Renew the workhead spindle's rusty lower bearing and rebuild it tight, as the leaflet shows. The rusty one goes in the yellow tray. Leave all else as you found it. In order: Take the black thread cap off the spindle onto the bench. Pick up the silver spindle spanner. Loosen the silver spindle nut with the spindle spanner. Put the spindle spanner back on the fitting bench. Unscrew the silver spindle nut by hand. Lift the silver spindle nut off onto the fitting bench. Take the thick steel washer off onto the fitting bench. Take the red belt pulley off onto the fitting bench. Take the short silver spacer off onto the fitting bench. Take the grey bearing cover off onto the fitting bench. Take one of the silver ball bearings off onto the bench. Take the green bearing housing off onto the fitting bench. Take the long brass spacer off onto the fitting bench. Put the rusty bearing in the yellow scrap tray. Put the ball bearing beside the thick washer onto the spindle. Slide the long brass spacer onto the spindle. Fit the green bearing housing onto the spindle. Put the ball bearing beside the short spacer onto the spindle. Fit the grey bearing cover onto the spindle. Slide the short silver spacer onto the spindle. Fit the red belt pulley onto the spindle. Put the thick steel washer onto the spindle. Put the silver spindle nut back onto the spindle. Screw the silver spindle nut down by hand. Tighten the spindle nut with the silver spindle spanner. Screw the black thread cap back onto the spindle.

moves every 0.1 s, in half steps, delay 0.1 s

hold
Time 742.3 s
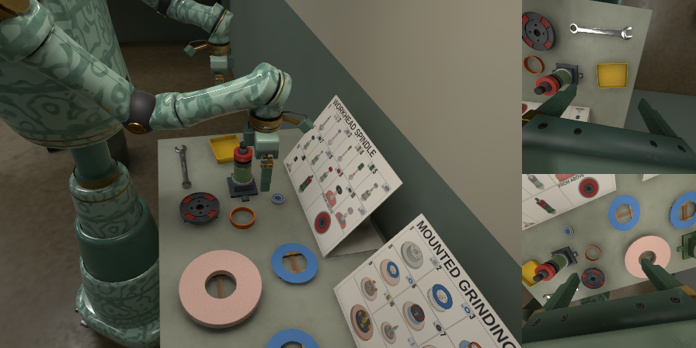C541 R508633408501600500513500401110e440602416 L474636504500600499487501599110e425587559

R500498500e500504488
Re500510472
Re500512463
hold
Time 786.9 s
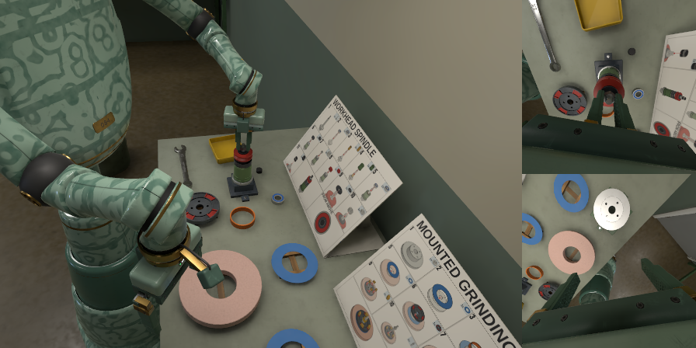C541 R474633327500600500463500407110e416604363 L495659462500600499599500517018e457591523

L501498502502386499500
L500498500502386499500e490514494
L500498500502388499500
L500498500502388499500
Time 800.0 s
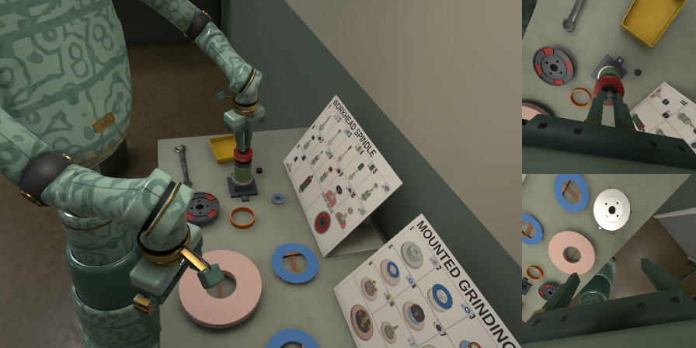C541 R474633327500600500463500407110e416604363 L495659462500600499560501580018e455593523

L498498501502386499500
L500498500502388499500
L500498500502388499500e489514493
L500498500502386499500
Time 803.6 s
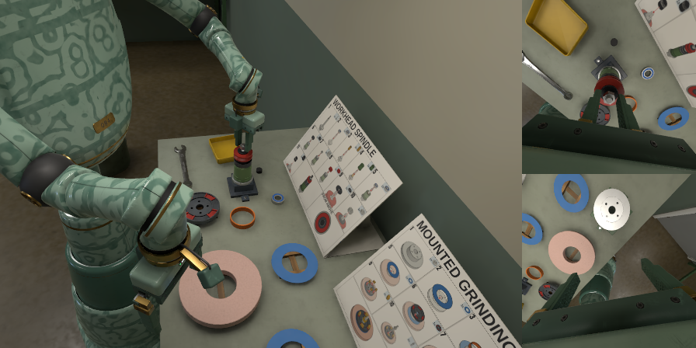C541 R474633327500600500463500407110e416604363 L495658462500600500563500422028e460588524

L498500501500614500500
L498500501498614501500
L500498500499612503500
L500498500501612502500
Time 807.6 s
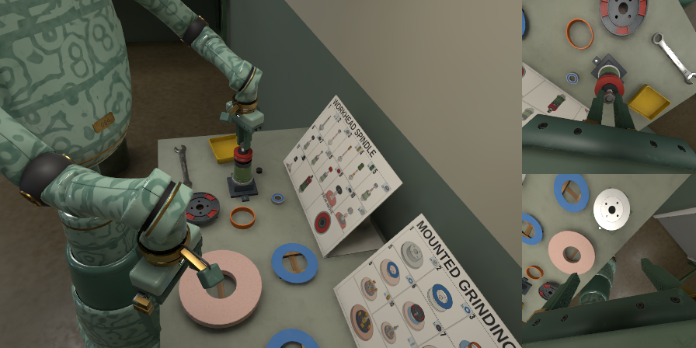C541 R474633327500600500463500407110e416604363 L495655462501600500430500571018e454595522

L487448514499536503500
L479458528499572503500e497468539
L474476538501592502500e486470543
L468492541501600502500e479470544
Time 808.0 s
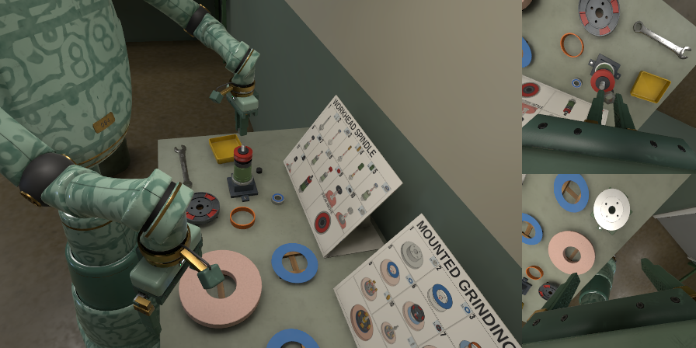C541 R474633327500600500463500407110e416604363 L492646468501600500470500595018e453588530

L468500541499602503500e478470543
L471508542501602502500e476470539
L472536539501596502500
L476564535499586503500
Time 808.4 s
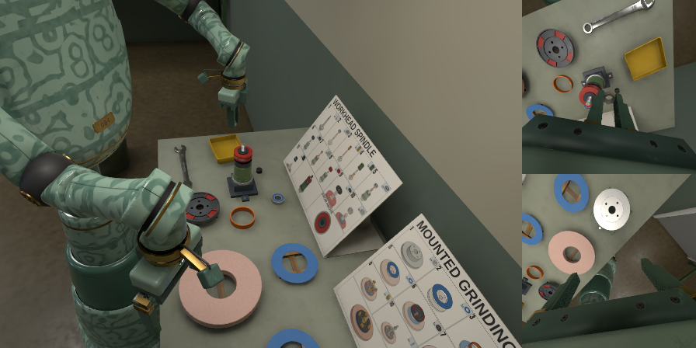C541 R474633327501600500463500407110e416604363 L485649477500600500545500590018e448582538

L481586527500566500500
L487600517499546498500
L490606510500530500500
L493606508500520500500
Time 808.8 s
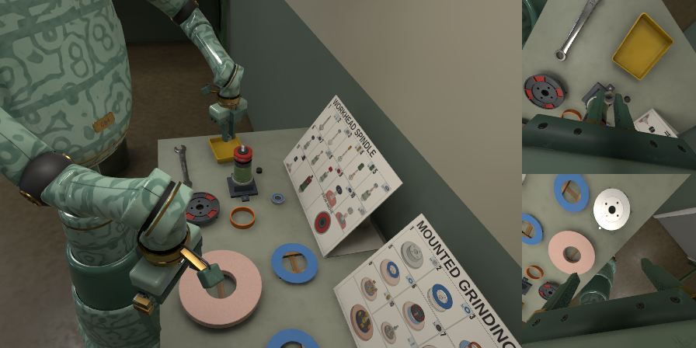C541 R474633327501600500463500407110e416604363 L482671481499600500575501566018e442589536

L496606505499512498500
L497602502499506498500
L498584501501504497500
L499566498
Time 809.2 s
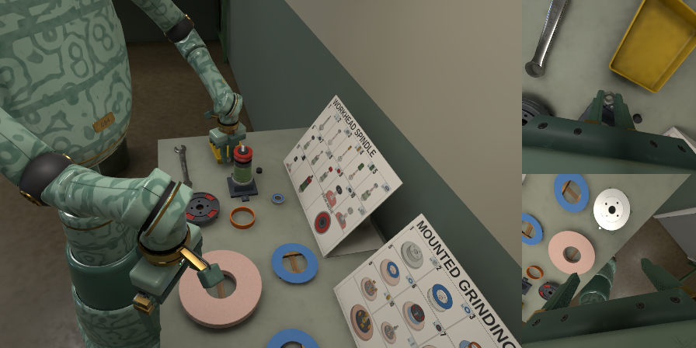C541 R474633327501600500463500407110e416604363 L481693483500600500580500561018e439599527

L501544497
L502526499
L500512500
hold
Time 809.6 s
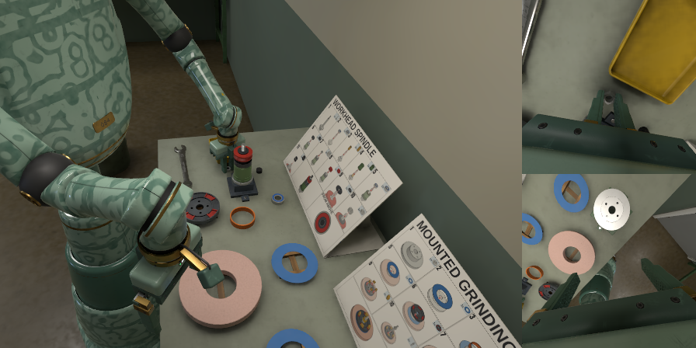C541 R474633327501600500463500407110e416604363 L482700482500600500580500560018e439602523

hold
L499502498
L499504498
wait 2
L500502500
L500500500498500501512
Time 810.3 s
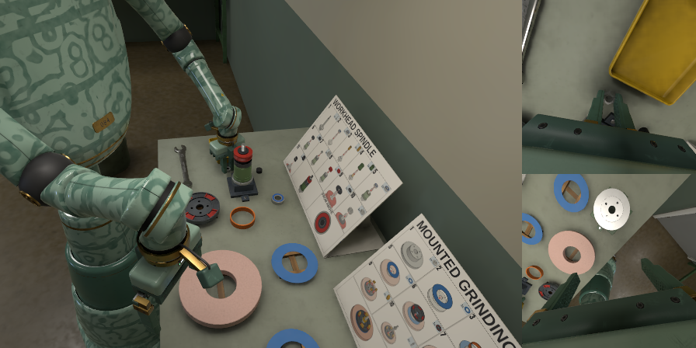C541 R474633327501600500463500407110e416604363 L482700482501600500580499561018e439602523

hold
hold
hold
L499494498
L499472498
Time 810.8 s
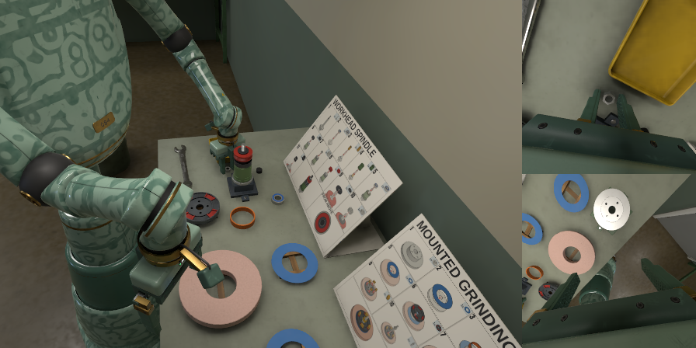C541 R474633327500600500463500407110e416604363 L482700482500600499580500561030e439602523

L500444500
L500420500502502499500
L500402500500504500500
L501394497501508502500e512454541
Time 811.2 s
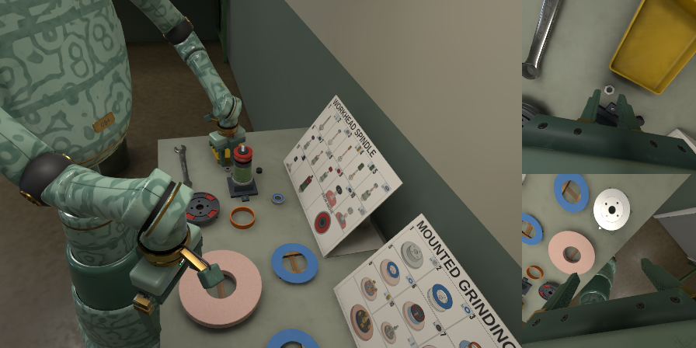C541 R474633327500600500463500407110e416604363 L482686482501600500580499560030e440594532

L501394495501512502518
L507394492501520502500
L509396488501530502500
L514402480501546502500
